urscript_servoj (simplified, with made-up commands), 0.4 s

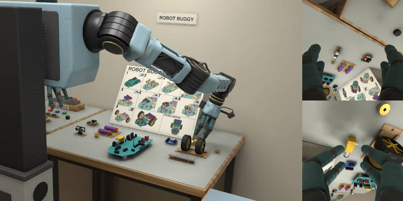R joints 51 36 -45 43 -106 88 -23, 537 -350 65, -11 31 -94, -95 -32 1, 30, tips 19 -23 130, 19 23 131, -19 23 131, -19 -23 131. L joints 79 79 -103 124 -102 57 76, 390 258 130, 12 -22 -97, 87 49 0, 112, tips 19 66 131, 19 -66 131, -19 -66 131, -19 66 131. Torso joints 781. Base. Camera -739 -737 534, 87 42 -25, 45 -89 4
right: servoj([0.8971, 0.6361, -0.7863, 0.7566, -1.8570, 1.5365, -0.4013])
right: rq_move(187)
right: set_thumb([0.019, -0.023, 0.130])
right: set_index([0.019, 0.023, 0.131])
right: set_middle([-0.019, 0.023, 0.131])
right: set_ring([-0.019, -0.023, 0.131])
left: servoj([1.3853, 1.3726, -1.8057, 2.1594, -1.7797, 1.0031, 1.3256])
left: rq_move(0)
left: set_thumb([0.019, 0.066, 0.131])
left: set_index([0.019, -0.066, 0.131])
left: set_middle([-0.019, -0.066, 0.131])
left: set_ring([-0.019, 0.066, 0.131])
set_torso([0.781])
set_base([0.000, 0.000, 0.0000])

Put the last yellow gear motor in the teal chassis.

right: servoj([0.8730, 0.6403, -0.8564, 0.9021, -1.9893, 1.4987, -0.0498])
right: set_middle([-0.019, 0.022, 0.131])
right: set_ring([-0.019, -0.022, 0.131])
set_base([0.000, 0.000, 0.0002])
